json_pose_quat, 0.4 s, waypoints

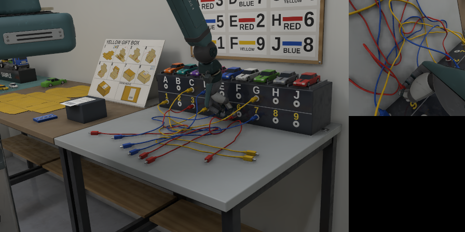R 662 117 35, 56 -45 -70, -24 72 -65, 1, tips 16 35 124, 16 56 126, 7 45 62. Base. Camera -28 -909 407, 41 87 -28, 89 -44 -7
{"arm": {"position": [0.662, 0.117, 0.035], "rotation": [0.239, -0.213, 0.897, -0.306], "gripper": 0.001, "thumb": [0.016, 0.035, 0.124], "index": [0.016, 0.056, 0.126], "middle": [0.007, 0.045, 0.062]}, "base": [0.000, 0.000, 0.000]}

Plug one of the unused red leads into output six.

{"arm": {"position": [0.672, 0.120, 0.034], "rotation": [0.228, -0.241, 0.893, -0.305], "gripper": 0.000, "thumb": [0.018, 0.048, 0.120], "index": [0.018, 0.043, 0.121]}}
